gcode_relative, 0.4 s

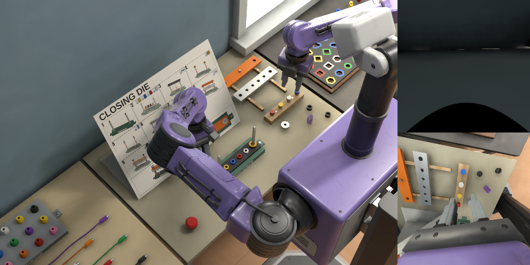R 429 -278 128, 0 0 -100, -94 -34 0, 33. L 467 65 29, -33 9 -94, -26 -96 0, 15. Base. Camera -234 704 1496, 43 -39 -81, -69 -72 -2

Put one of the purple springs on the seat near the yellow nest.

T2 G91 G1 X-1.0 Y0.5 Z42.1 A0.0 B0.0 C0.0 S0.3
